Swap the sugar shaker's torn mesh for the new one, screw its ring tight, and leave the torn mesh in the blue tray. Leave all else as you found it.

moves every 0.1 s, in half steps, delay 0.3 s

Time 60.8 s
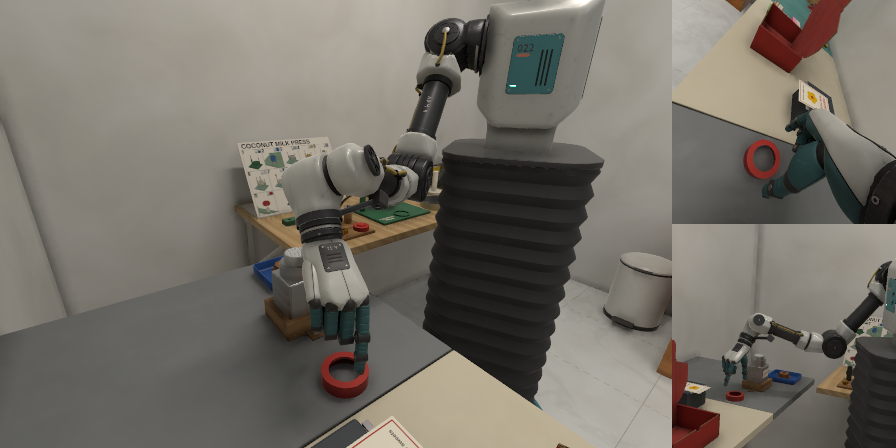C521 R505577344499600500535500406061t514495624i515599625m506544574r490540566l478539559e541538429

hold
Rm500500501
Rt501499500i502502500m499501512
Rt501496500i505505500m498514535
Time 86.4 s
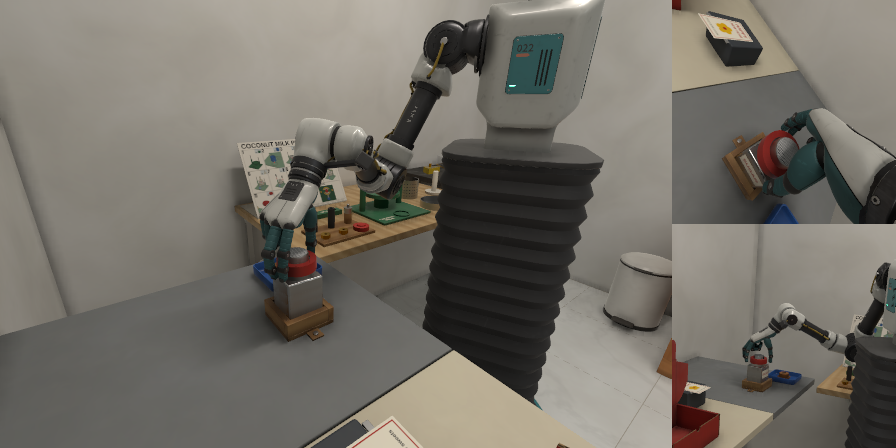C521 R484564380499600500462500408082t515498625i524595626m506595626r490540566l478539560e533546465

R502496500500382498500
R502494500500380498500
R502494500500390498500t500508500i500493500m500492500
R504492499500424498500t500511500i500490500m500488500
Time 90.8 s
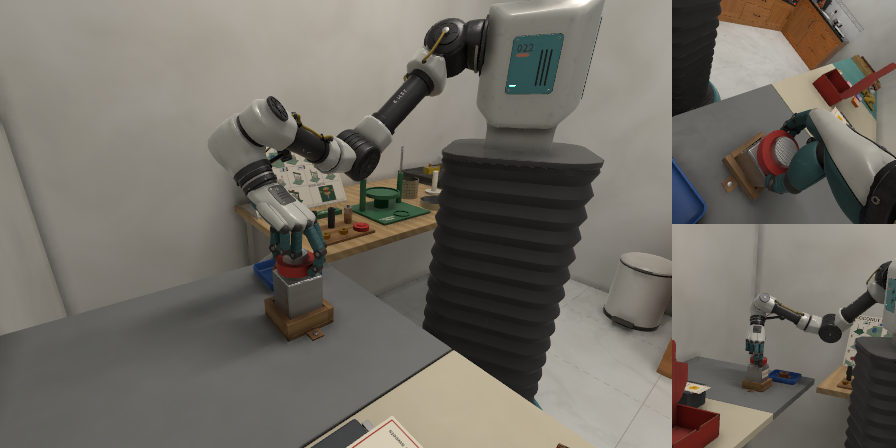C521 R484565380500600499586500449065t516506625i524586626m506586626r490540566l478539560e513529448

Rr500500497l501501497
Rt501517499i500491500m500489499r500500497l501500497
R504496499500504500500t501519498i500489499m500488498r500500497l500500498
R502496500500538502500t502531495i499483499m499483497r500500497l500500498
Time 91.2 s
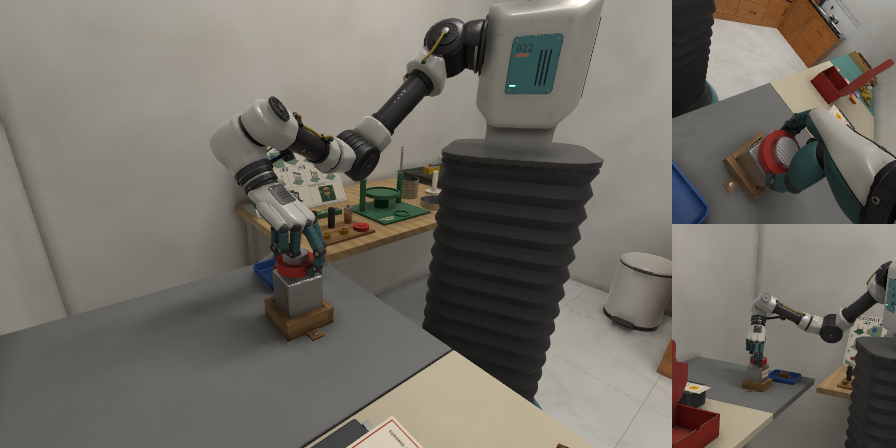C521 R484565380500600500584500446064t515508625i523587626m506587625r490540563l479539557e513529449

R502498500500582502500t503540491i498480497m499479495r500500497l500500498
R500498502500612500500t502541491i498481498m499480496r500501497l500501498
R502498502498620500500t502542490i498479497m500479495l500501498
R502496500498620500500
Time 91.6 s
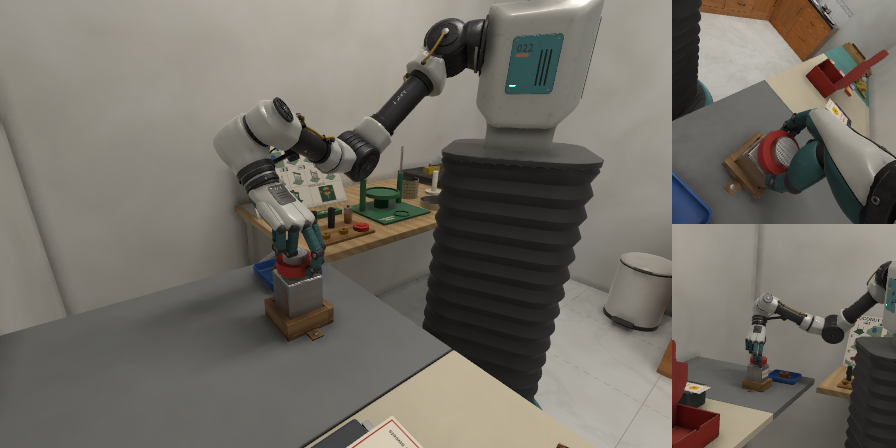C521 R484565380499600500575501433062t516508625i524585626m506585625r490540560l479540554e513530451

R502496498498616500500m500478495r500501499l500501499
R502498498498612500500
R502498498498612500500
R502498498500614500500r499501499l500501499
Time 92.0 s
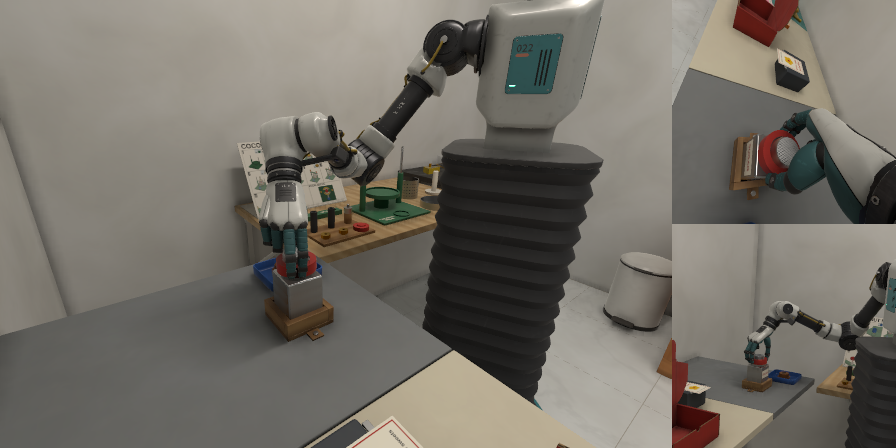C521 R484565380500600500504500400061t516509625i524585625m506585625r490541557l478541552e518537469

R500496498500614500500
R500496498500604500500
R502496498500588502500
R502496500500574502500
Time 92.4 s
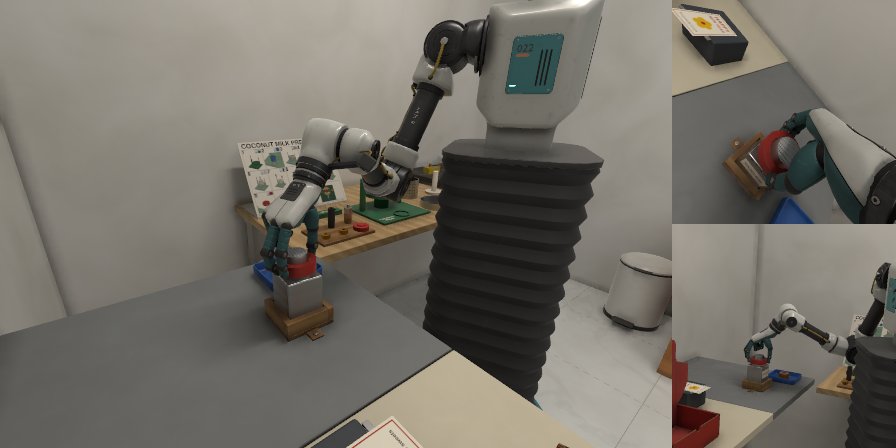C521 R484565380500600499434500425061t515508625i524585625m507585625r490542556l478542551e537547463

R500496500502564500500
R500496502502564500500t510542490i497481498r500501500
R500496502502564500500
R501496504500560502500t516543490m497478495
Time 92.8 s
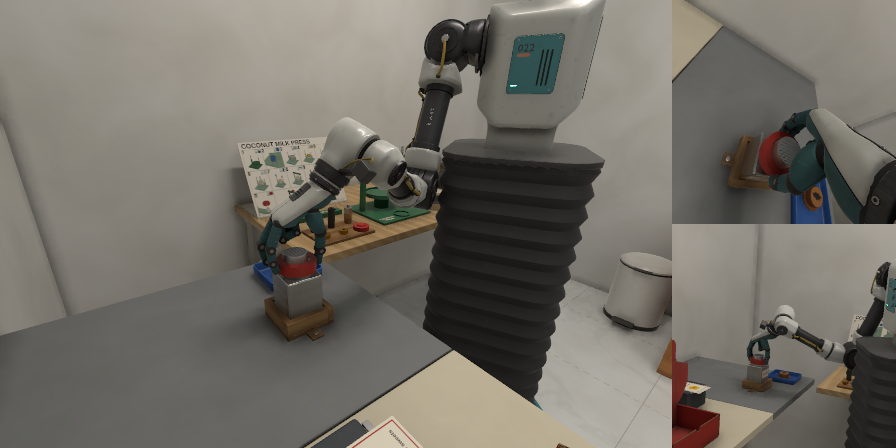C521 R484565380500600499404500473061t509508624i525584625m508585625r490542556l478542551e550549448

R503496504500496500500t519543491
Rt523543491m496477495
R503496506t522543490
hold
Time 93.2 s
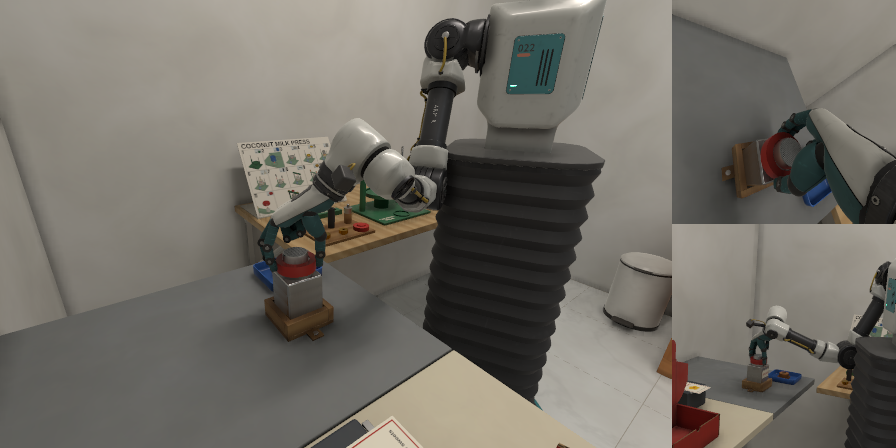C521 R484565379499600499400499509060t503509623i526582626m509586625r490543556l478542551e553546439

hold
R502496502500498500500t514538492i497485498m498481496
R502496502500492500500t506516499i498494499m499492499
R502496502500490500500t500499500i500501500m500501500
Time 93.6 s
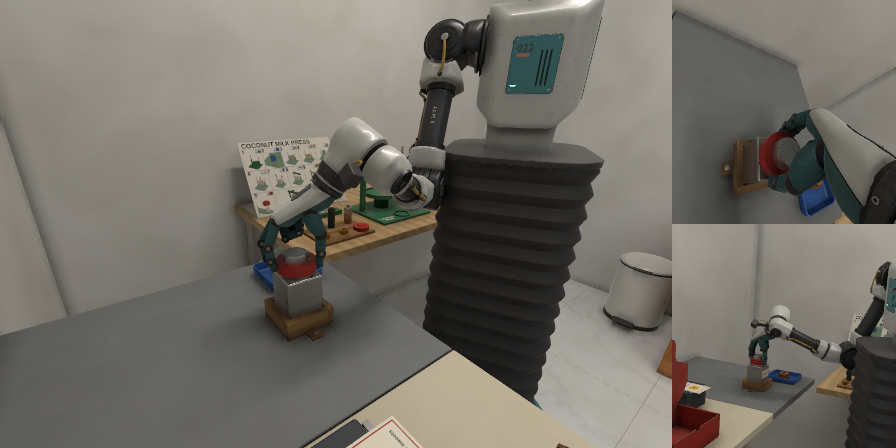C521 R484565380500600499400500494061t511508624i525583626m507585625r490543556l478542551e553547442

R502494502500490500500t499497500i500502500m500503500
Rt499496500i501504500m500505500
R502490500t500488499i500514500m500513500r500500503l501498502
R504482499t502485499i499512501m500515500r500499504l500499502
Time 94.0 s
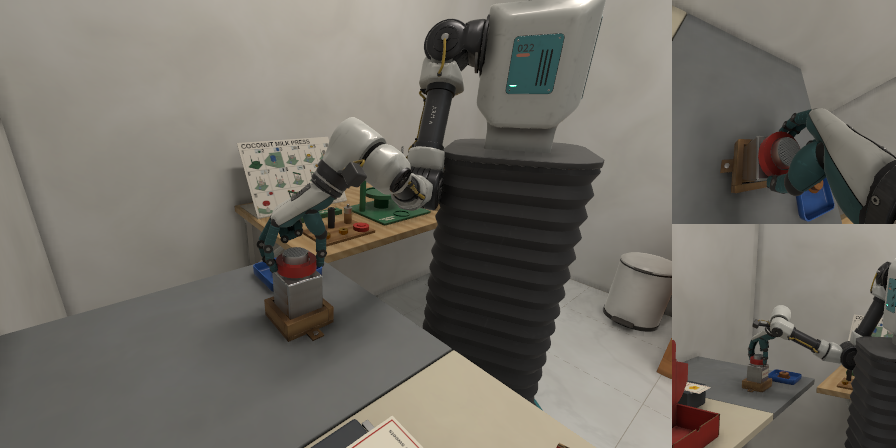C521 R484565380500600499401500488065t513505624i525585626m507586625r490543556l478542551e552547443

R504468499500498502500t502490500i499510500m500509500r500497505l500499504
R504450501497496505500t502498500i499504499r500498505l500499503
R507440505493492507500r500500504l501498504
R512434510490484512500r500501503l501498503
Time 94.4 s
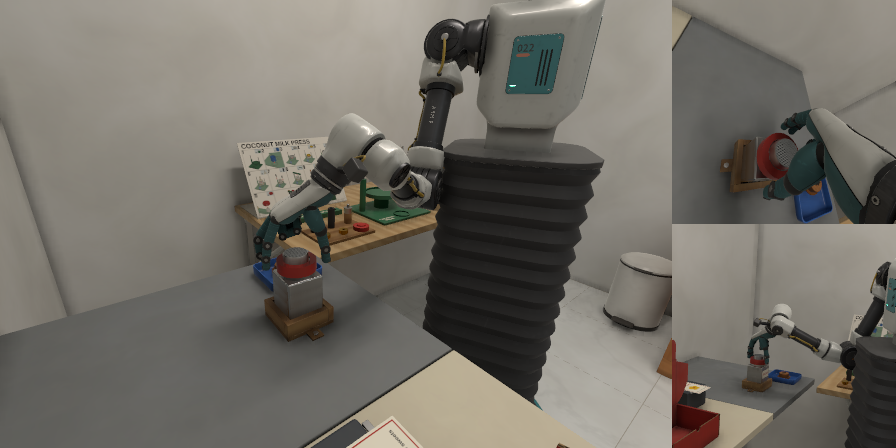C521 R484563380500600499401500486093t513491624i525598626m507600625r490542559l478541553e552547443

R517438515487478517500r500500502l501499504
R522442520483476520500r500500502l500500502
R525446524483478520500m499500500
R525456522487480517500r500500501l500500501
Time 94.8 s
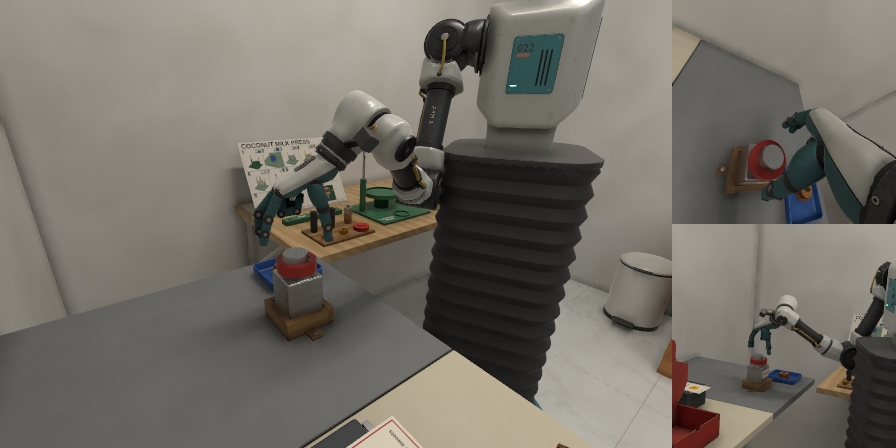C521 R485551381494600494403493478094t514492624i524601625m507601625r490541564l479539557e552547443

R520468517490486512500
R512484510495492507500
hold
hold
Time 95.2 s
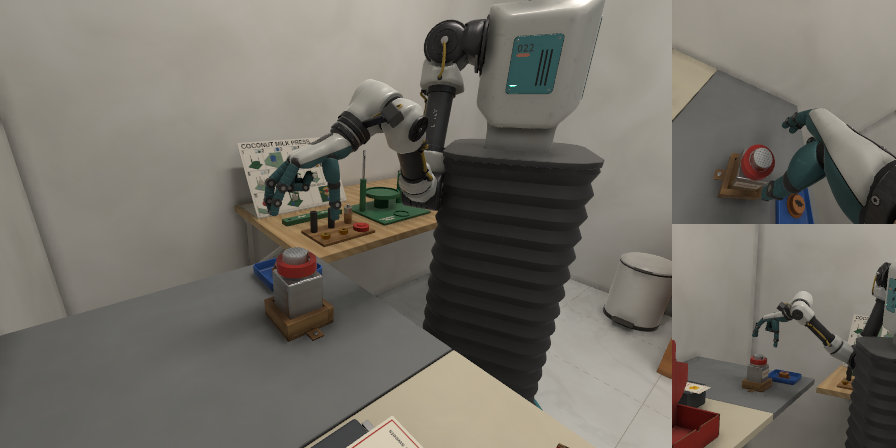C521 R489542384484597482408479466094t514492624i524601625m506601625r490541566l478539560e556550450

R502498500
hold
hold
hold
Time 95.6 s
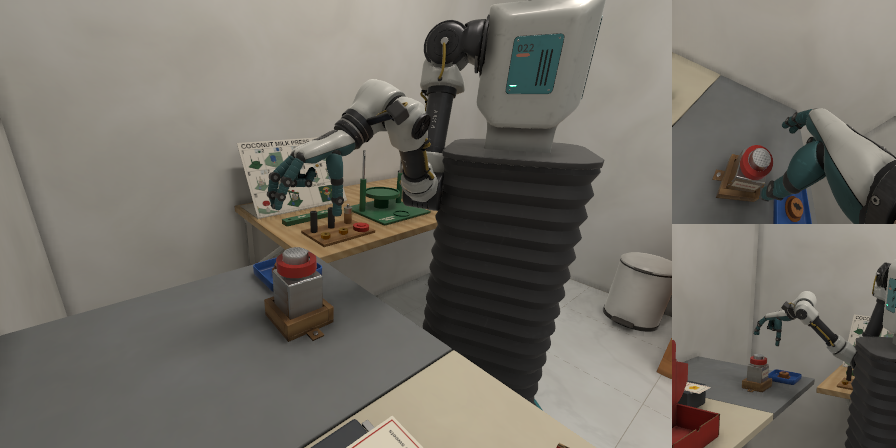C521 R489541385482596480410476464094t514492624i524601625m506601625r490541566l478539560e557551452

hold
hold
hold
hold
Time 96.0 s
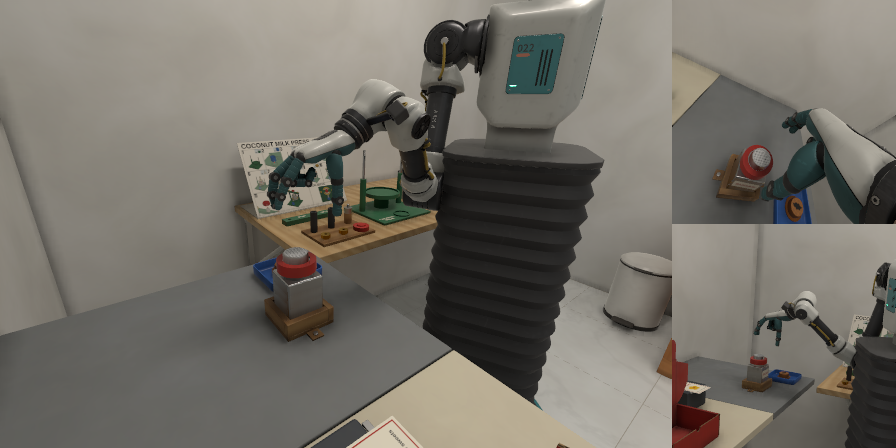C521 R489541385482596480410476464094t514492624i524601625m506601625r490541566l478539560e557551452

hold
hold
hold
hold
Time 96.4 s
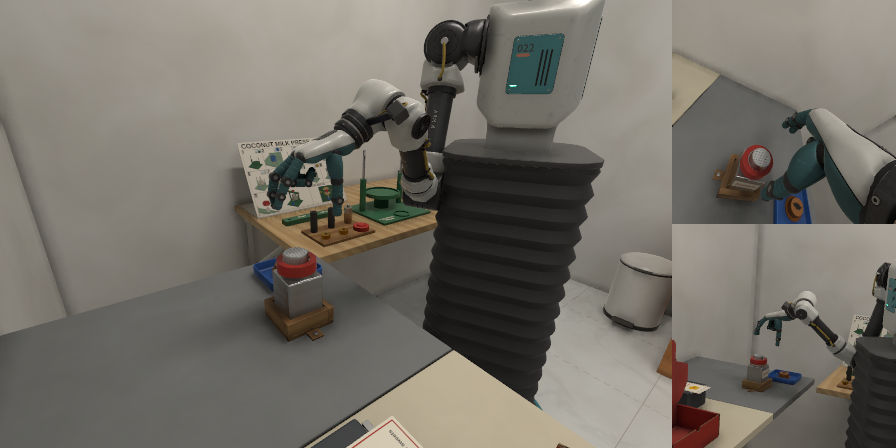C521 R489541385482596480410476464094t514492624i524601625m506601625r490541566l478539560e557551452

done
